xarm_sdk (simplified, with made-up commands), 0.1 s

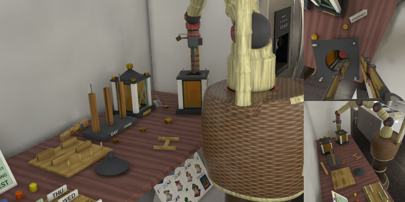R 583 -523 214, 0 0 -100, 42 -91 0, 44. Base. Camera -476 1175 697, 60 -74 -31, -79 -61 -7
arm.set_servo_cartesian([582.5, -523.3, 214.0, -179.9, 0.2, 24.8])
arm.set_gripper_position(283)
base.move(0.0, 0.0, 0.0)

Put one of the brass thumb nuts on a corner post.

arm.set_servo_cartesian([583.7, -522.6, 245.6, -180.2, -0.1, 25.8])
base.move(0.1, 0.1, 0.0)
